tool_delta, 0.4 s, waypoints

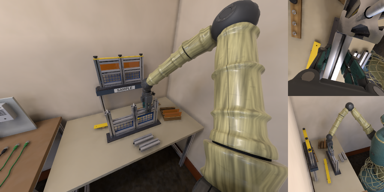R 24 500 637, 0 100 -1, 41 -1 -91, 38. Base. Head -31 30. Camera 679, 0 50 87, 100 0 0

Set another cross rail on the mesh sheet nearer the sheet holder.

R499500529500500500489 B500500500
